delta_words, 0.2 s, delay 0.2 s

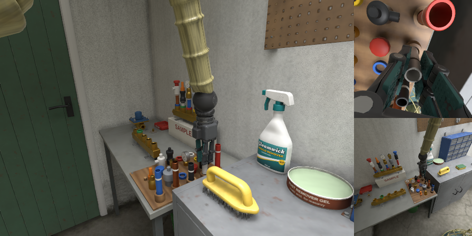R 96 352 639, 0 100 0, 52 0 -86, 18. Camera 449, -1 28 96, 100 4 0

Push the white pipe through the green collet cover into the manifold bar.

R left 38 up 66 away 42 tipaway 0 close 18
